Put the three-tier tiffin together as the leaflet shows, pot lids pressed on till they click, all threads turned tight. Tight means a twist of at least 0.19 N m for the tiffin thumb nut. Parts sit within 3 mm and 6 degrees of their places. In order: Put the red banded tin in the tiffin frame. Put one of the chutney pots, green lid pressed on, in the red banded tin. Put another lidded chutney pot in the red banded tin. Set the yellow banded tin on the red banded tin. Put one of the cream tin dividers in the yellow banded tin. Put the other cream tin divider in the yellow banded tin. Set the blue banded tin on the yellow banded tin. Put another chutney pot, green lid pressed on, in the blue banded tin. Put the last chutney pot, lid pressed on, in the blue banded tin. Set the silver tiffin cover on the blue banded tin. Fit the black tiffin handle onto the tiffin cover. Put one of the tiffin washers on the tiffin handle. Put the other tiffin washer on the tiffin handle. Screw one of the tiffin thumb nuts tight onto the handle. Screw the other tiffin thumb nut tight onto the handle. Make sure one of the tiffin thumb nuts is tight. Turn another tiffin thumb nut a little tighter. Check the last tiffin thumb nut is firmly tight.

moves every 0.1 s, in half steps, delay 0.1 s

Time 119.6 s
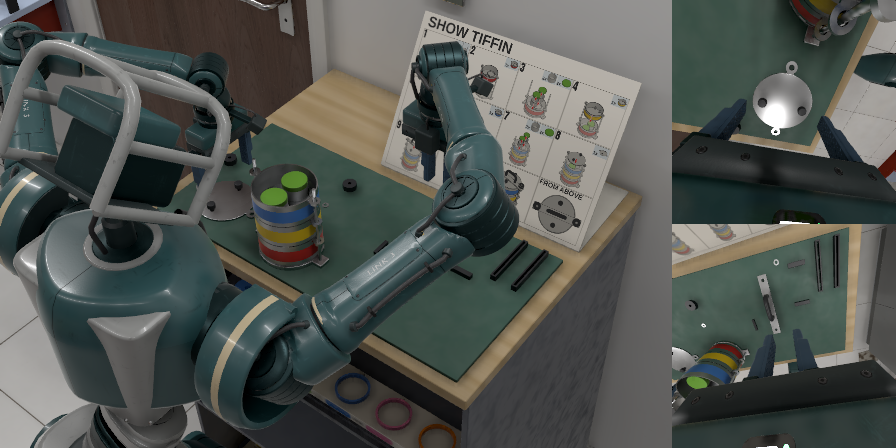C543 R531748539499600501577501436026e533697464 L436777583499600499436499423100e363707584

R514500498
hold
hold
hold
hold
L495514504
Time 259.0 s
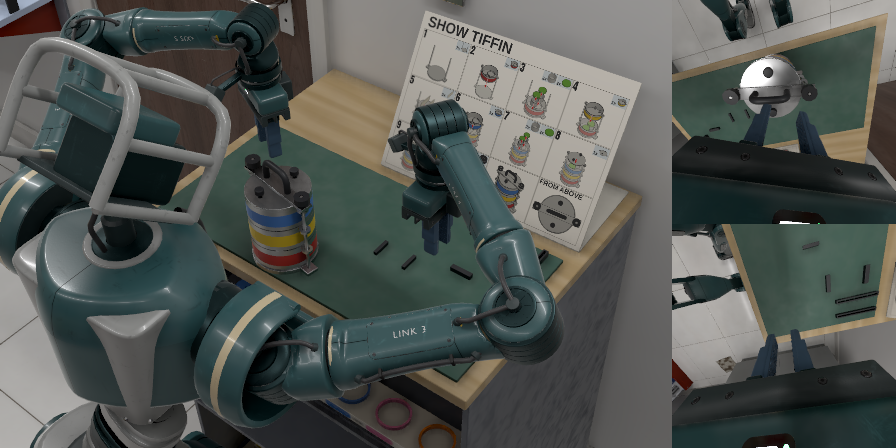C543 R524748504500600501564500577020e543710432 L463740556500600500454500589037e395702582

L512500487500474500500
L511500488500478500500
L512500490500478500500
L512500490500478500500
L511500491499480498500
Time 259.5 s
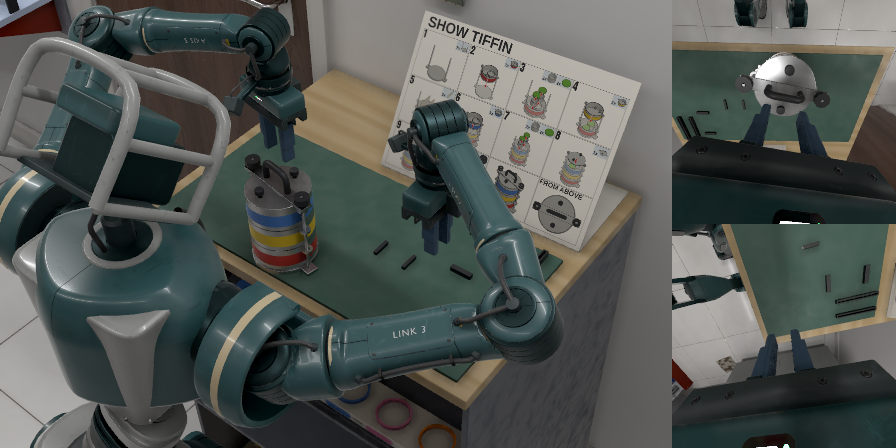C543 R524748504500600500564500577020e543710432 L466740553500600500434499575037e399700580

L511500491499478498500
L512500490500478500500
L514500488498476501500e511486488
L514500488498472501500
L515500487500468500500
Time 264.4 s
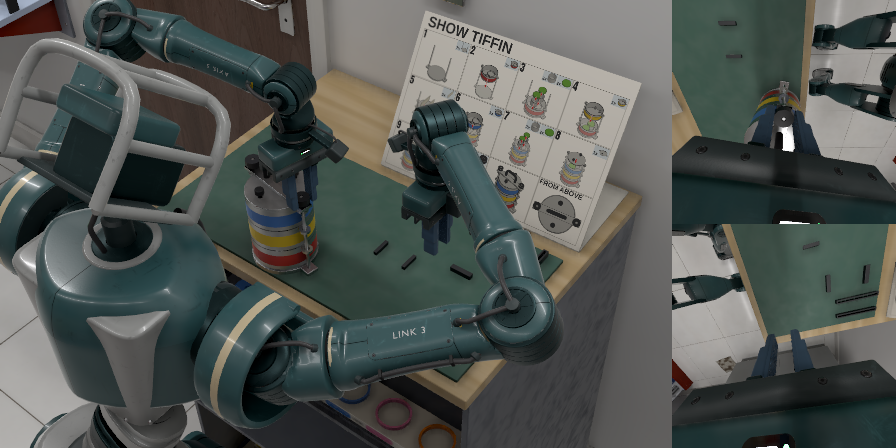C543 R524748504500600501564500577020e543710433 L474754537499600500415499447026e408691572

L500506500500532500500
L500506500500534500500
L500506500500534500500
L500506500500532500500
L500506500500532500500
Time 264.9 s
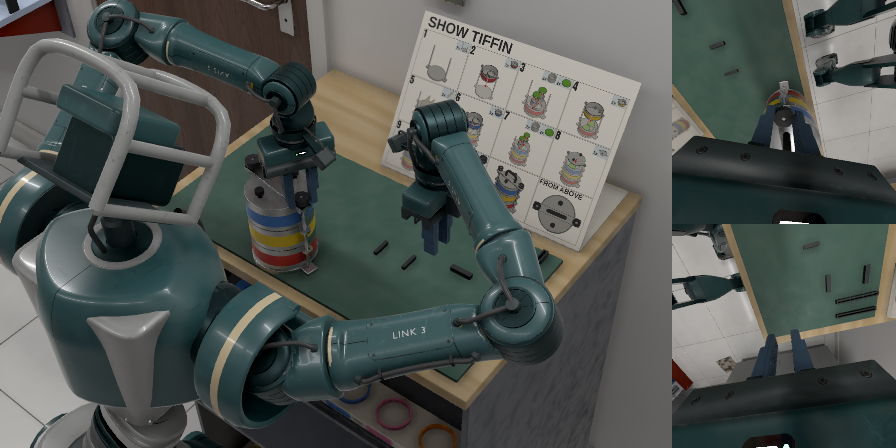C543 R524748504500600501564500577020e543710433 L474754537499600500403499474026e408694574

L500506500500532500500e501506504
L500506500500532500500
L500506500500534500500
L501506502500534500500
L501506502500532500500
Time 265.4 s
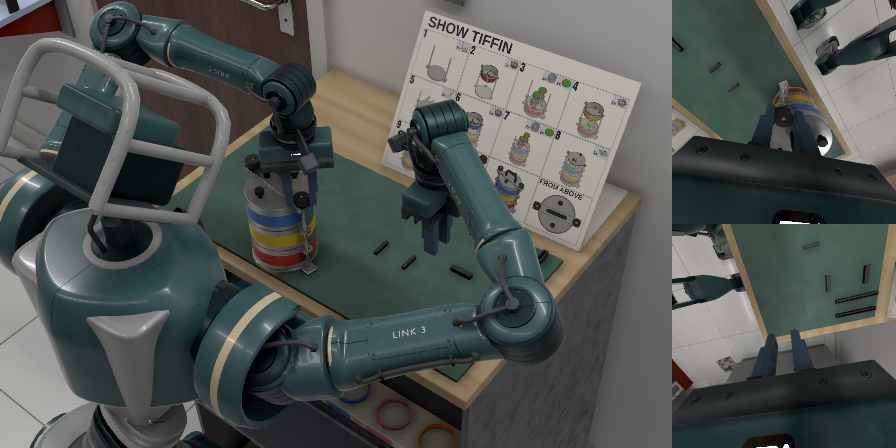C543 R524748504500600501564500577020e543710432 L474754537499600500400499504026e409696575

L501506502500532500500
L501506502500534500500
L501506502500534500500
L501506502500532500500
L501506502500532500500e500506503
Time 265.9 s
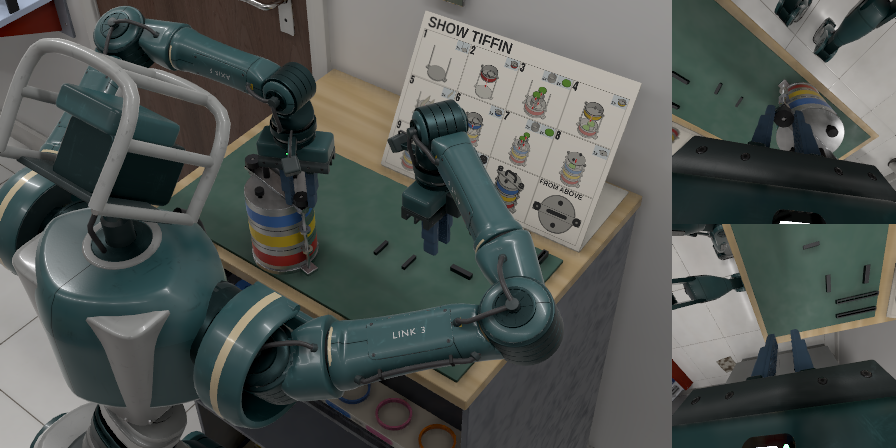C543 R524748504500600501564500577020e543710432 L474754537499600500406499533026e409698576

L501506502500532500500
L501506502500532500500
L501506502500534500500
L503506500500534500500
L503506500500532500500
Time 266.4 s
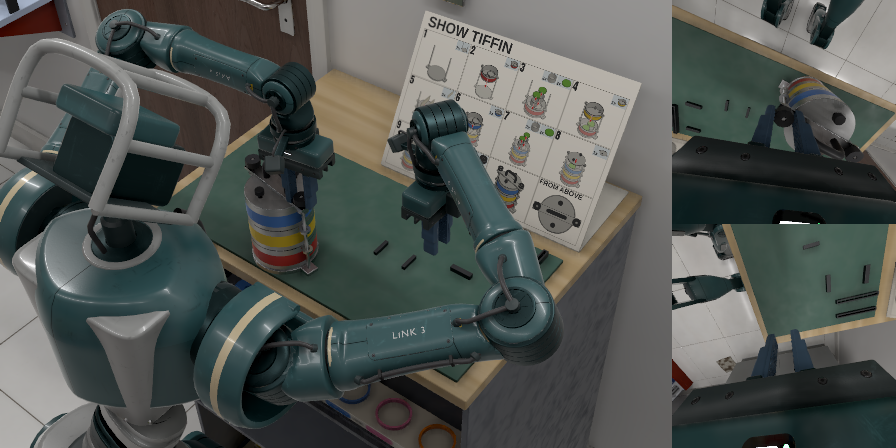C543 R524748504500600501564500577020e543710433 L474754538499600500418500557026e410700577

L502504499500532500500
L502504499500524500500
L502504499500516500500
L502504499500512500500
L502504499500512500500
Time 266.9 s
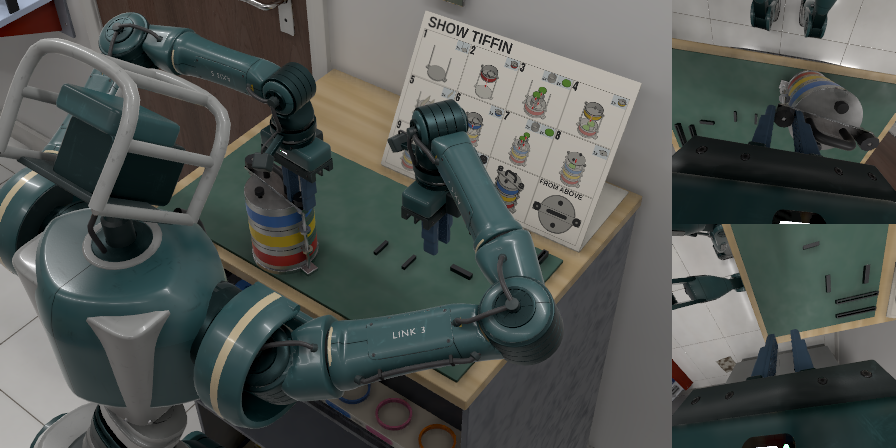C543 R524748504500600501564500577020e543710433 L473754538499600500430500571025e410702577

L502504499500512500500
L502504499498514501500
L502504499498522501500
L502504499500528500500
L502504499500532500500e501504502
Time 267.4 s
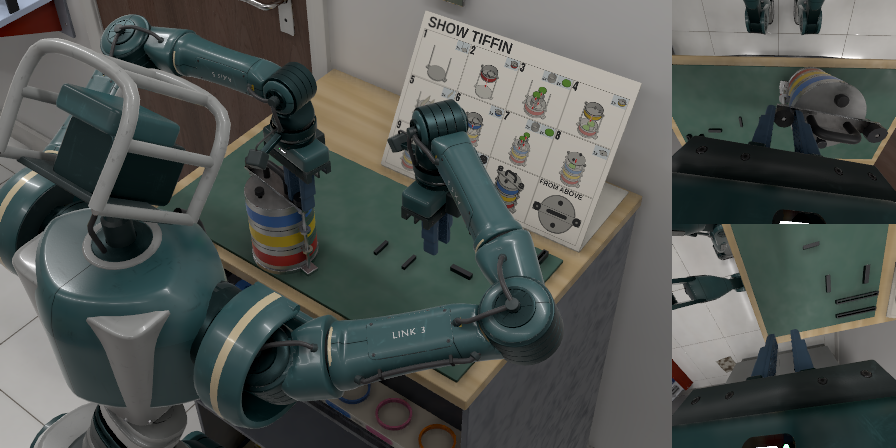C543 R524748504500600501564500577020e543710433 L473754538499600499445500583025e411703578

L502504499500534500500
L502504499500534500500
L502504499500534500500
L502504499500532500500
L502504499500532500500
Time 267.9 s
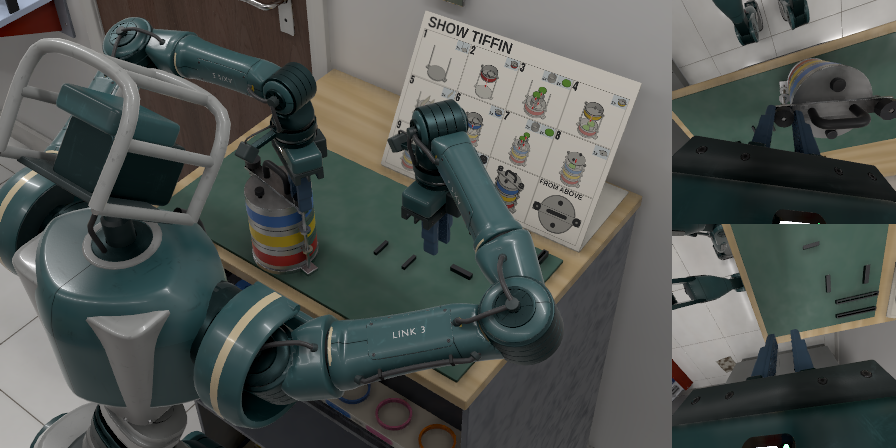C543 R524748504500600501564500577020e543710433 L473754538499600499471500596025e411705578

L502504499500526500500
L502504499500516500500
L502504499500512500500
L502504499500512500500
L502504499500514500500
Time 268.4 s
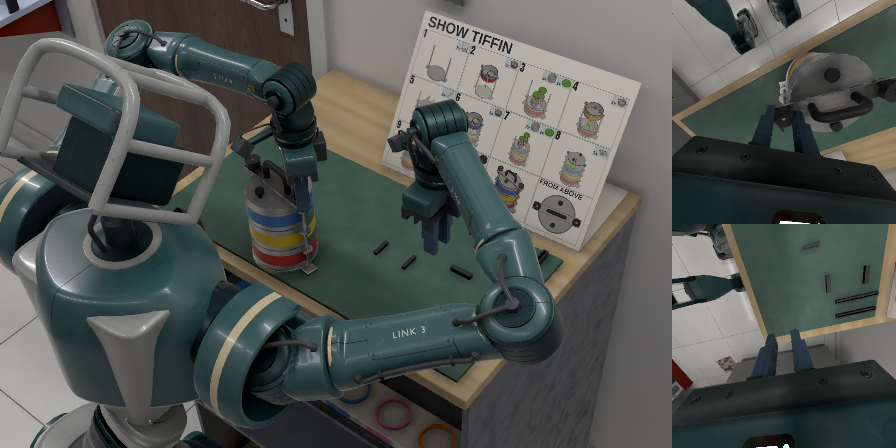C543 R524748504500600501564500577020e543710433 L473754538499600499484500599025e411706579

L502504499500514500500
L502504499500520500500
L502504499500530500500
L502504499500534500500e501504502
L502504499500532500500
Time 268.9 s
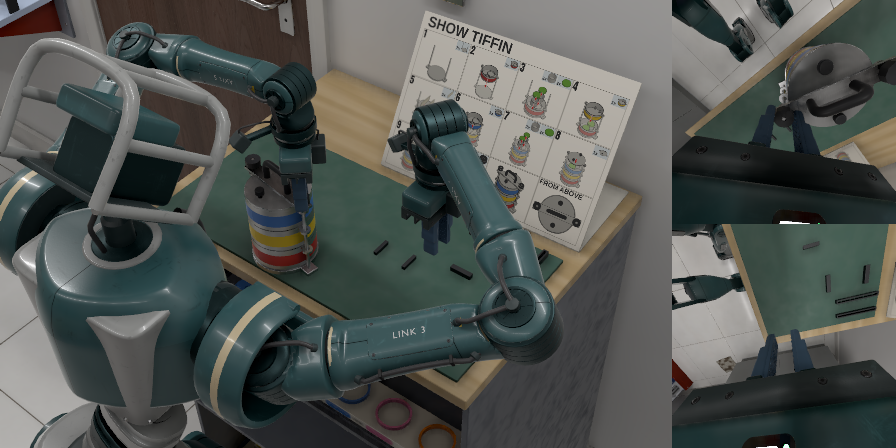C543 R524748504500600501564500577020e543710432 L473754538499600499507501600025e412707579

L502504499500524500500
L502504499500518500500
L502504499500514500500
L502504499500512500500
L502504499500512500500
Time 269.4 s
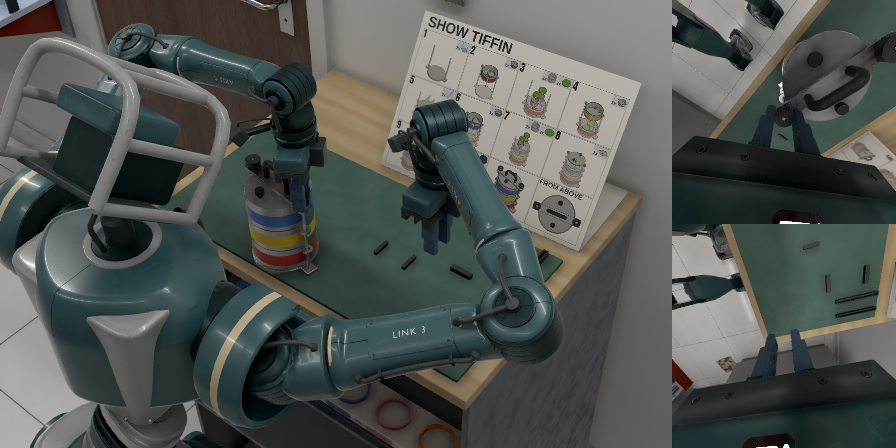C543 R524748504500600501564500577020e543710432 L474754538499600499519501598025e412708579

L502504499500512500500
hold
hold
L502502499500504500500
L502500499500504500510
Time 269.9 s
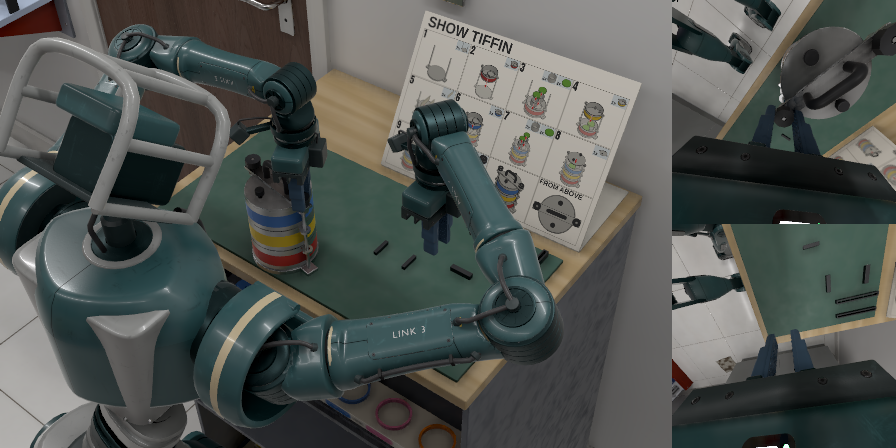C543 R524748504500600501564500577020e543710432 L474754538499600500524501597025e412708579

L502498499500502500507
hold
hold
hold
L500500500500494500500
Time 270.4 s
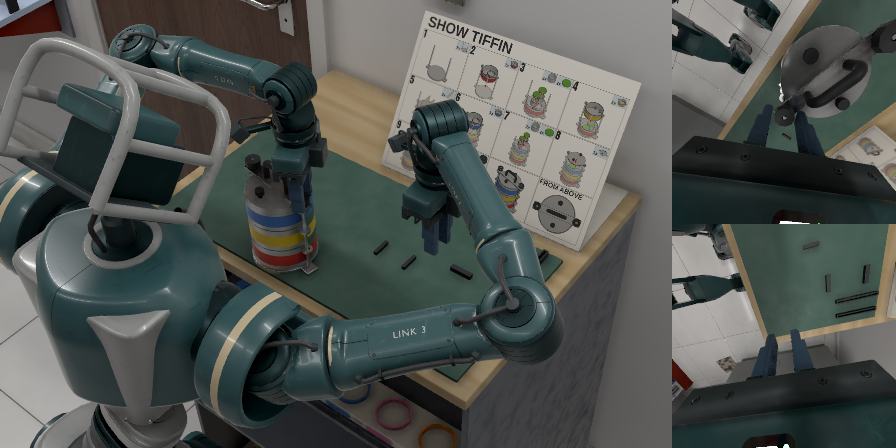C543 R524748504500600501564500577020e543710432 L474754537499600500525501597032e412708579

L500500500500484500500
L500500500500458500500
L500500500500430500500e492482496
L500500500500416500500
L500500500500414500500
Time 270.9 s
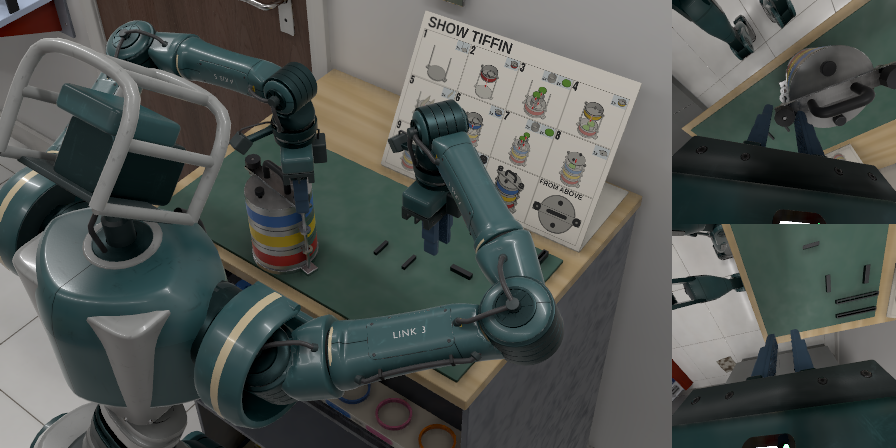C543 R524748504500600501564500577020e543710433 L474754537499600500469500595032e411705578

L500500500500416500500e492476494
L498500501500416500500
L500500500499414498500
L500500500499420498500
L500500500500452500500
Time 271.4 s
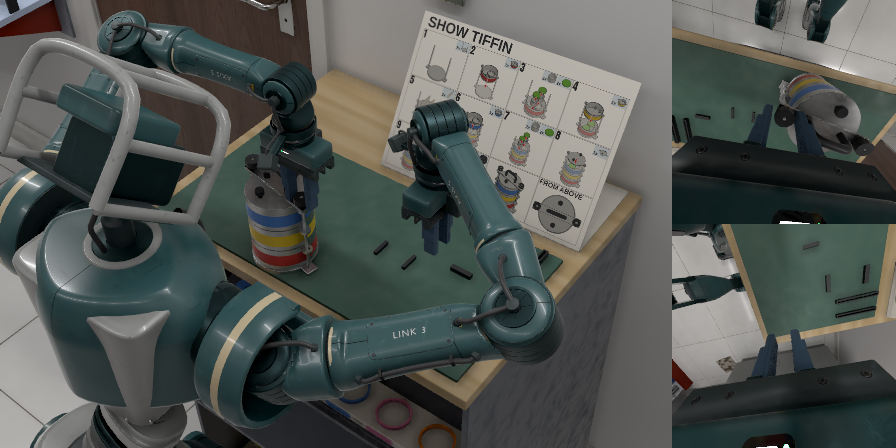C543 R524748504500600501564500577020e543710433 L474754538500600499415500552032e410700577

L500500500500482500500
hold
L500500500500502500482
hold
hold
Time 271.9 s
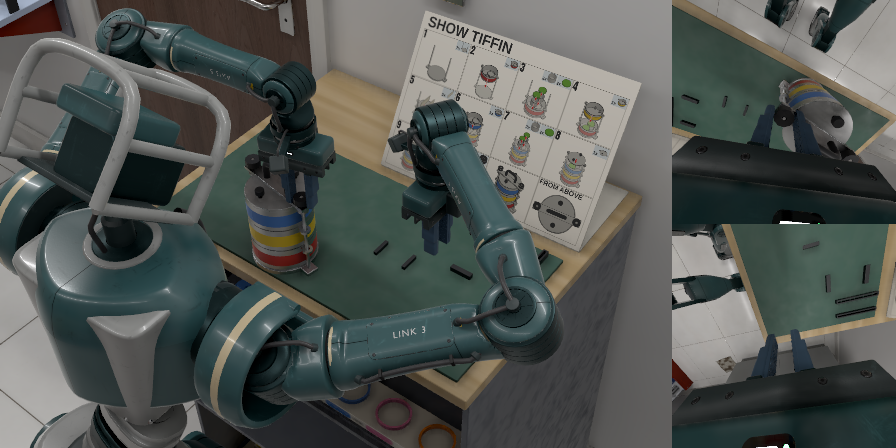C543 R524748504500600501564500577020e543710433 L474754538499600499411500545026e409699576

L502500499500500500500
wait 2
L502504499
L502506499500502500500
L502506499500514500500
L502506499500526500500
L500506500500532500500
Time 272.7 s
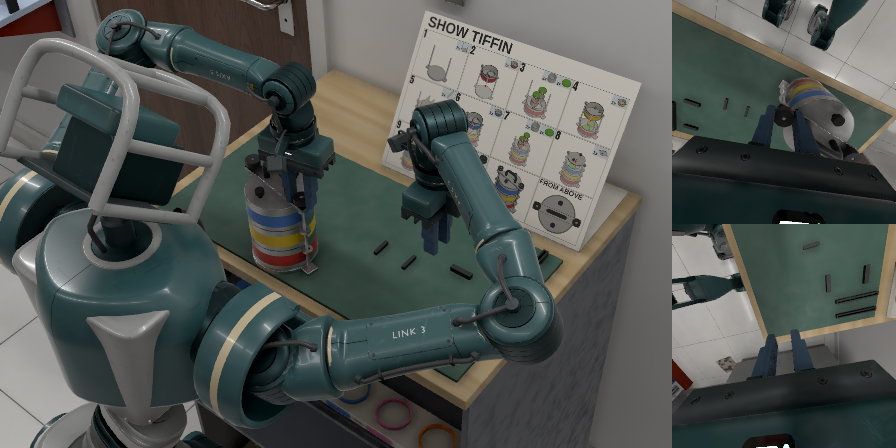C543 R524748504500600501564500577020e543710432 L473754537499600499417500556025e410700577

L501506502500534500500
L503506500500534500500e501506502
L503506500500532500500
L503506500500524500500
L503506500500518500500
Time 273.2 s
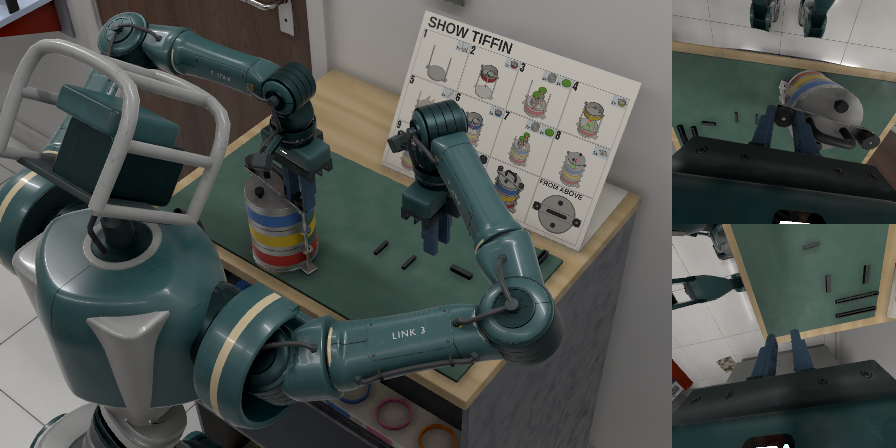C543 R524748504500600501564500577020e543710433 L473754538499600499433500574025e410702577

L503506500500514500500
L503506500500514500500
L503506500500514500500
L503506500500512500500
L503506500500512500500
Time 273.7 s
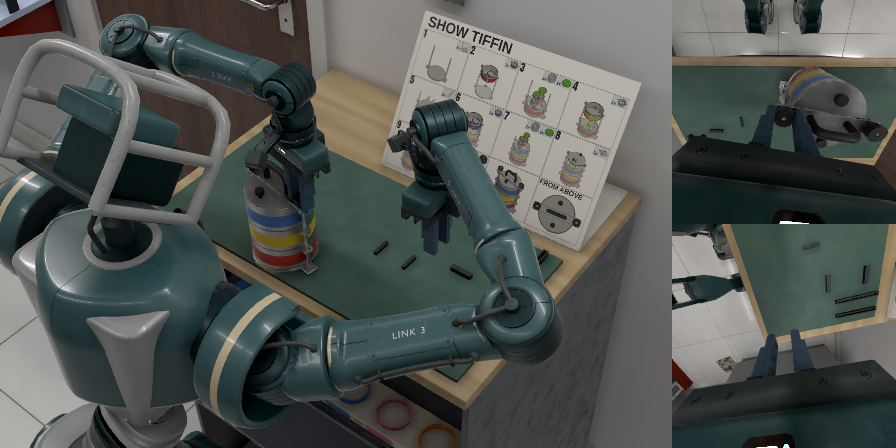C543 R524748504500600501564500577020e543710433 L473754538499600499440500580025e410703577

L503506500500514500500
L503506500500514500500
L503506500500514500500
L503506500500514500500
L502506499500514500500
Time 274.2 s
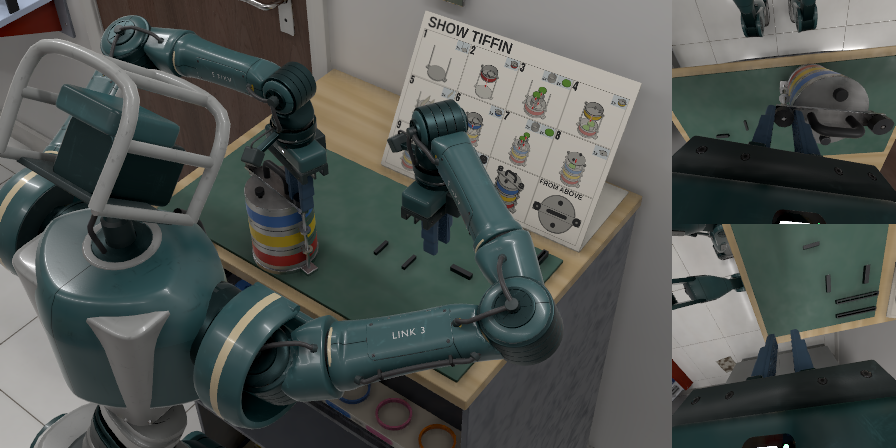C543 R524748504500600501564500577020e543710433 L473754538499600499449500586025e411703578

L502506499500522500500
L503506500500530500500
L503506500500534500500
L503506500500534500500
L502506499500534500500e501504502
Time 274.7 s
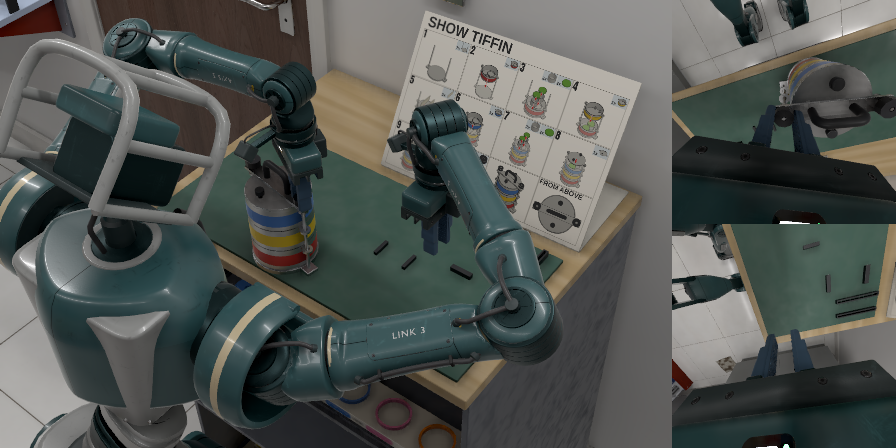C543 R524748504500600501564500577020e543710433 L473754538499600499471500596025e411705578

L502506499500534500500
L502506499500526500500
L502506499500518500500
L502506499500516500500
L502506499500514500500
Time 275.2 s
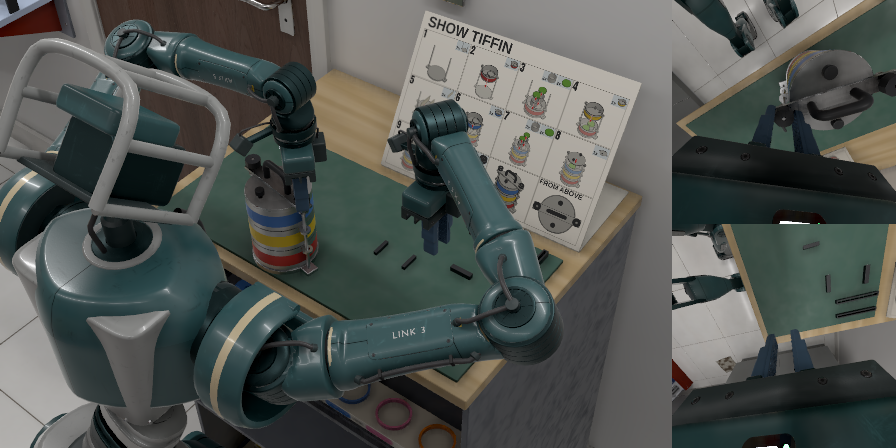C543 R524748504500600501564500577020e543710433 L473754538499600499490501599025e411706579

L502506499500514500500
L502506499500514500500
L502506499500514500500
L502506499500514500500
L502506499500514500500
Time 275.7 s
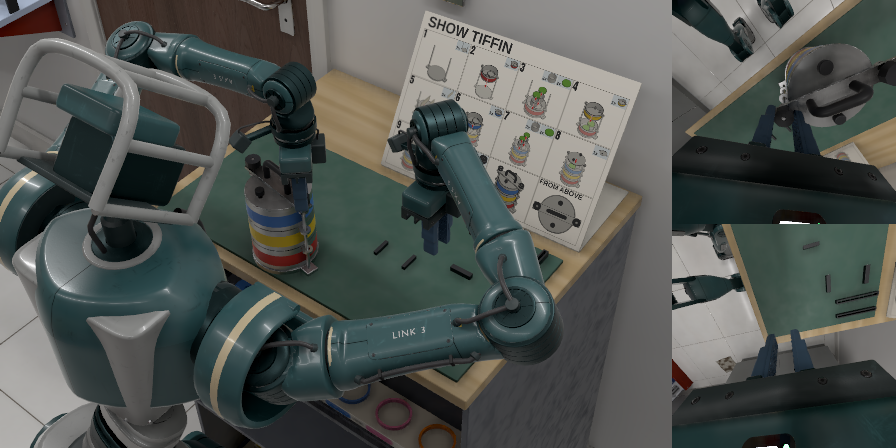C543 R524748504500600501564500577020e543710433 L473754538499600499500501600025e412707579

L502506499500514500500
L502506499500514500500
L502506499500514500500
hold
hold
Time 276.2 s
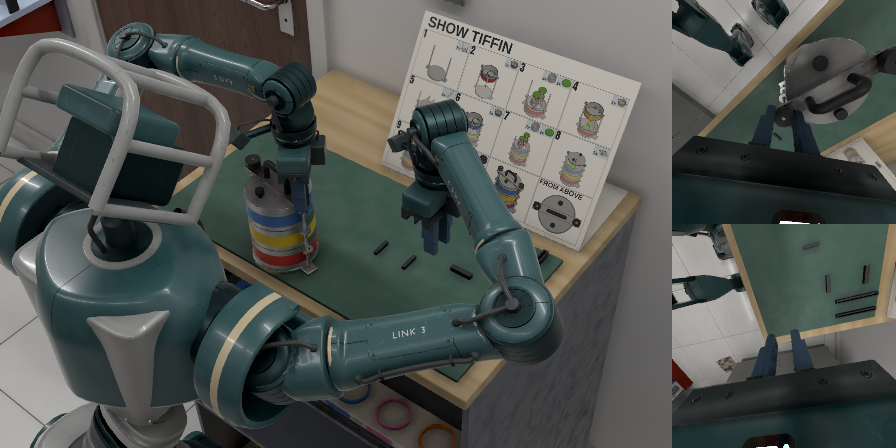C543 R524748504500600501564500577020e543710433 L473754538499600499508501600025e412707579

L502502499
L502500499500504500510
L502500499500504500508
hold
hold
hold
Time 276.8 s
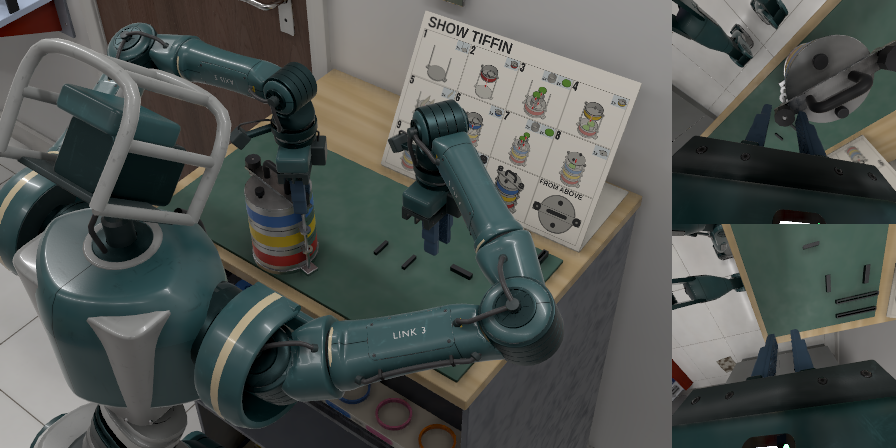C543 R524748504500600501564500577020e543710432 L474754537499600499510501600035e412707579

hold
hold
hold
hold
L500484500
L500466500
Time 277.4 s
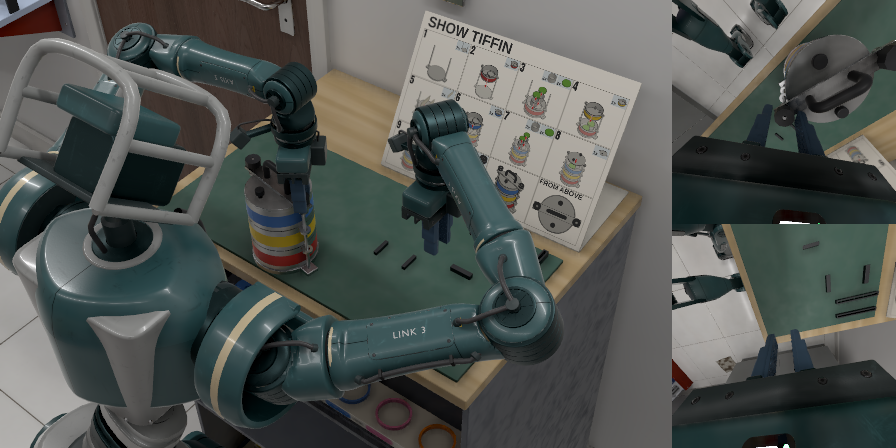C543 R524748504500600500564500577020e543710433 L474751537499600499510501599033e412707579

L500448503500496500500
L498442504500494500504
L495456507500488500500e491472492
L492478509500482500500
L492492512500480500500
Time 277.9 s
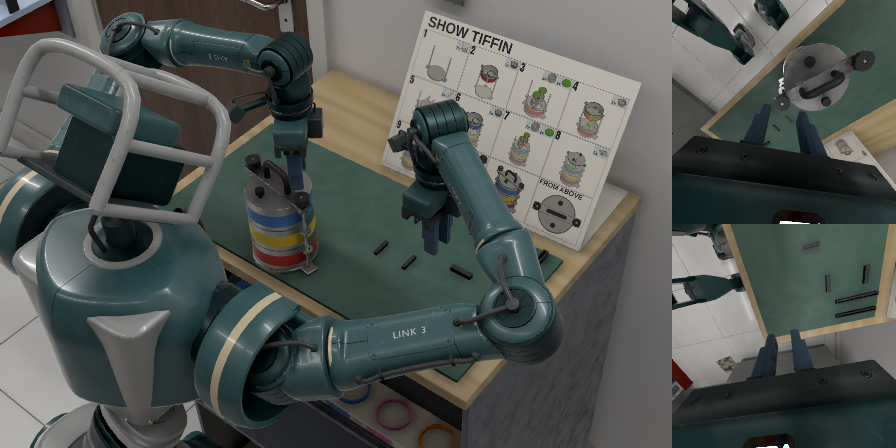C543 R524748504500600501564500577020e543710433 L473741539499600499501501600037e410701577

L491498511500478500500
L491498511500478500500
L492496512500478500500
L490498513500478500500
L489500512500478500500
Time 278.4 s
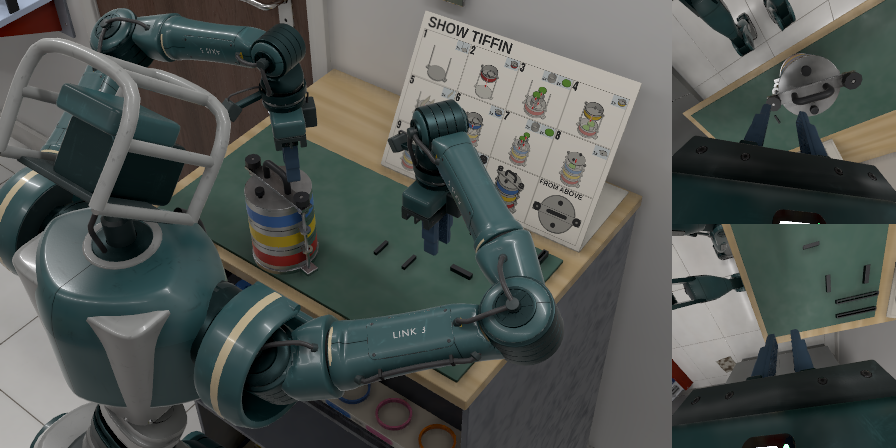C543 R524748504500600501564500577020e543710432 L470740543499600499478501598037e406700578

L489500512500478500500
L490500513500476500500
L489500515500472500500
L487500516500472500500
L487500516500472500500e479490502
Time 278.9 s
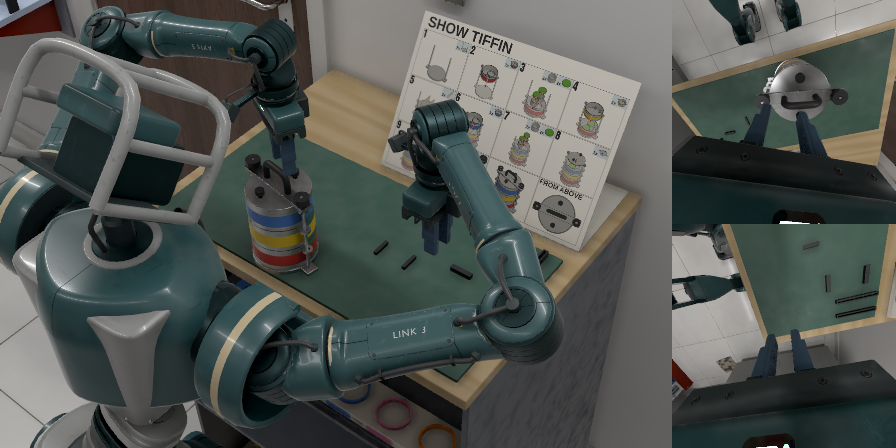C543 R524748504500600501564500577020e543710432 L467740546499600499455500589037e402700580

L487500516500472500500
L487498516500472500500
L489500515500472500500
L490500513500476500500
L491500511500478500500
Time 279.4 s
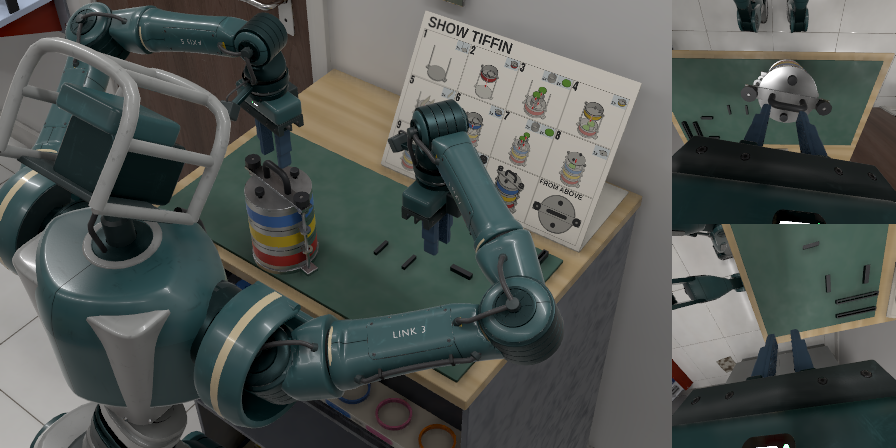C543 R524748504500600501564500577020e543710432 L464740550500600499434500575037e396698580

L491500511500480500500
L492500512500480500500
L489500515500474500500
L487500516500470500500
L486500517500468500500
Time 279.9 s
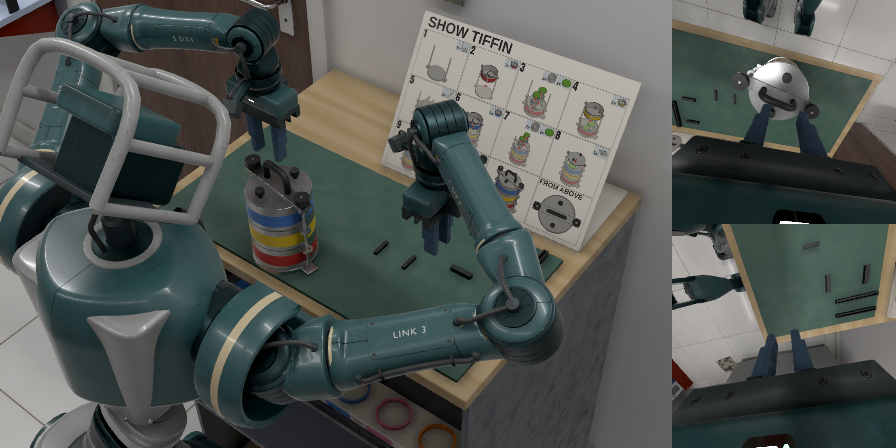C543 R524748504500600501564500577020e543710432 L460740554500600499418500557037e392698581

L484500519498466501500e476492499
L484500519498466501500
L486500517500468500500
L489502515501472502500
L490502513500476500500
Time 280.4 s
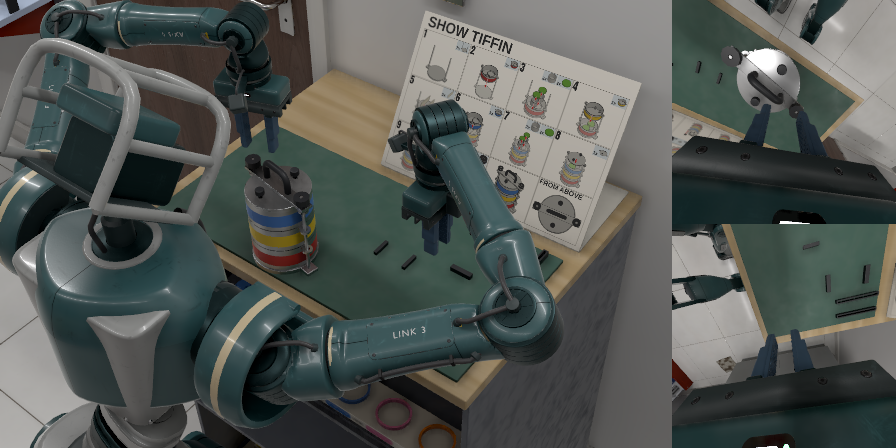C543 R524748504500600501564500577020e543710432 L457741558499600499405500532037e387697581

L489504515500476500500
L487510516500474500500
L487524516500472500500
L489534515500474500500
L492532509500480500500
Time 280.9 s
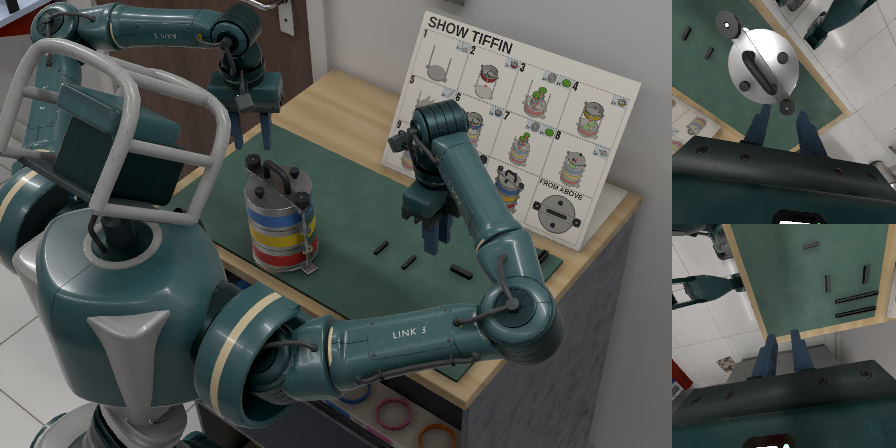C543 R524748504500600501564500577020e543710432 L454745562500600499400500508037e382699583

L494524505500488500500
L497512503500494500500
L500504500
hold
L500500500
hold
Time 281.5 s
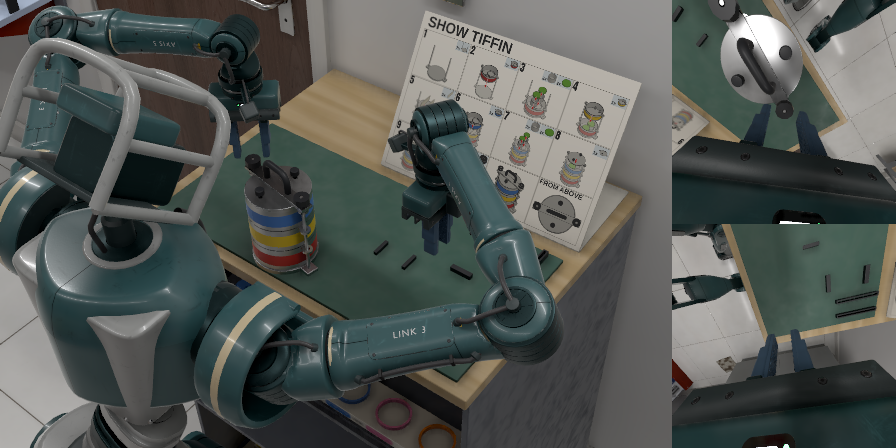C543 R524748504500600501564500577020e543710432 L453749563499600499400499502037e381700583

hold
L500512500
L500522500
L501524502e500502500
L501520502
L500512500
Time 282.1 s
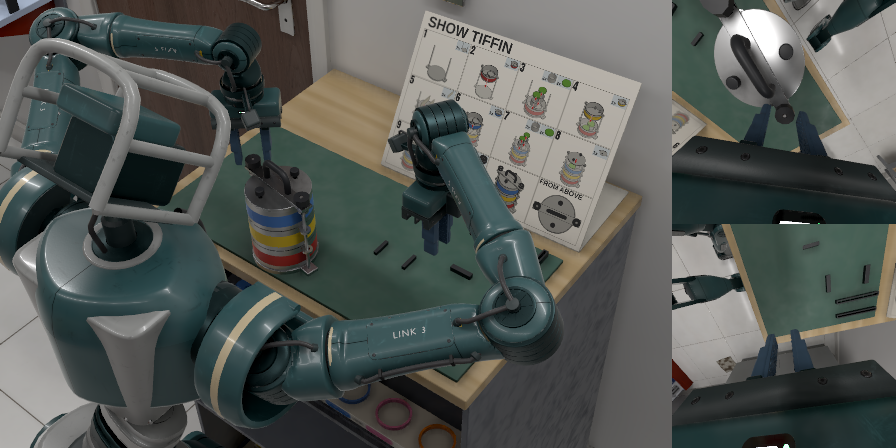C543 R524748504500600501564500577020e543710433 L453754563499600499400499502037e381701584

hold
hold
L500500500500500500477
hold
hold
L502500499
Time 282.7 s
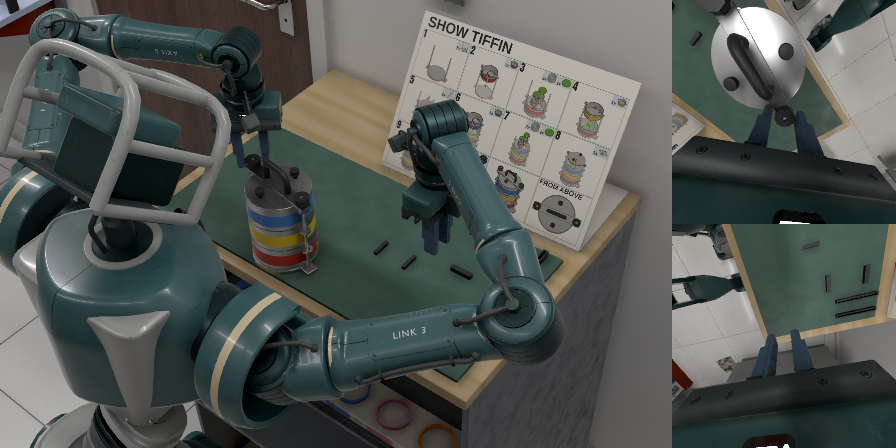C543 R524748504500600501564500577020e543710433 L453754563499600499400499502026e381702584

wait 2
L502502499
L502504499502502499500
L502506499502508499500
L502506499500514500500
L502506499500516500500
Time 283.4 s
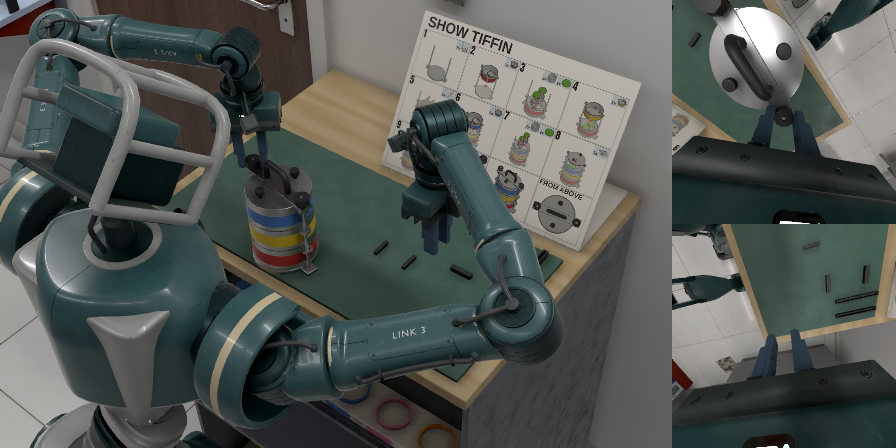C543 R524748504500600501564500577020e543710433 L453754563499600499400499506026e381702584

L503506500500516500500
L503506500500514500500
L503506500500510500500
L503506500500508500500
L503506500500508500500
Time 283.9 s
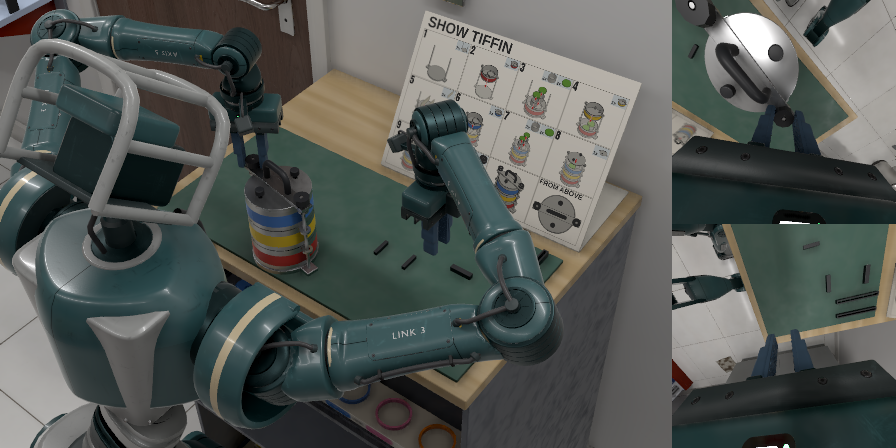C543 R524748504500600501564500577020e543710433 L453754563499600500401499516026e381703584

L501506502499506498500
L501504502499508498500
L503504500500512500500
L503504500500514500500
L503504500500516500500
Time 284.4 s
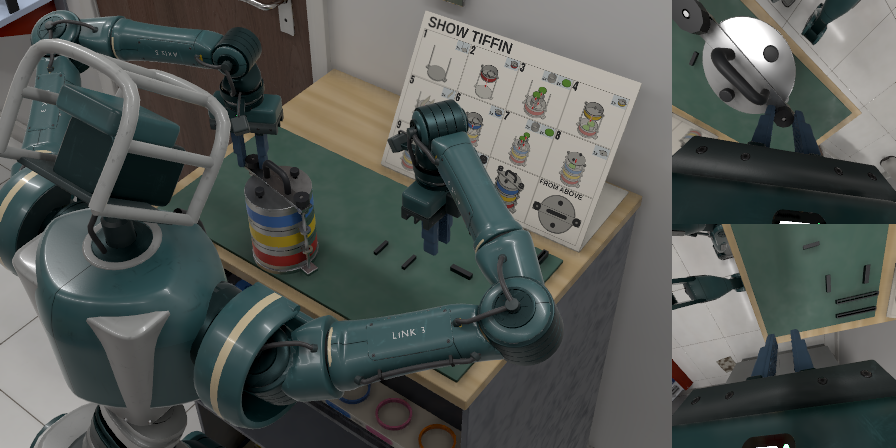C543 R524748504500600501564500577020e543710433 L453754563499600499403499525025e381703584

L501504502500516500500
L501504502500516500500
L503504500500516500500
L503504500500518500500
L503504500500518500500
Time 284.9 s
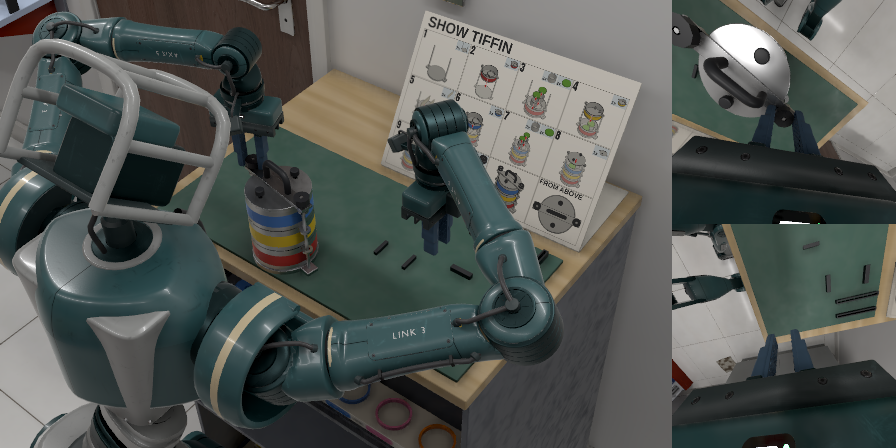C543 R524748504500600501564500577020e543710433 L453754563499600499407499538025e382704585

L503504500500514500500
L500500500500494500500
L500500500500492500500
hold
hold
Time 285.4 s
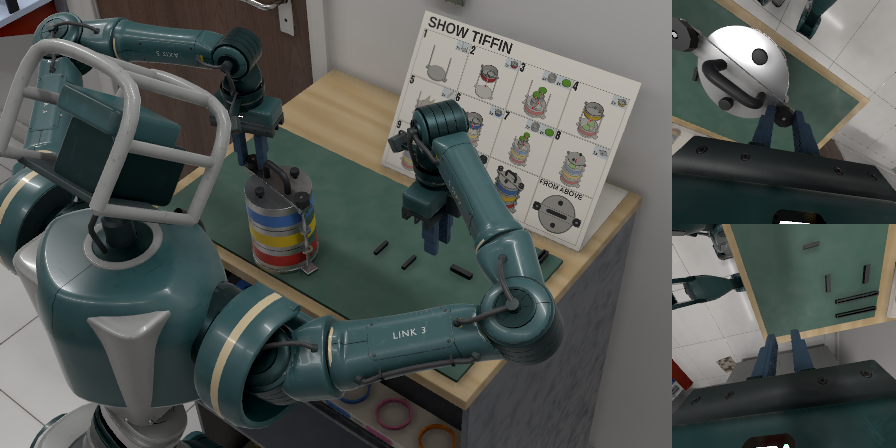C543 R524748504500600501564500577020e543710433 L453754563499600499407499537025e382704585

hold
L500504500
L500506500
L500506500500504500500
L500506500500510500500
L500506500500514500500
L500506500500514500500
hold
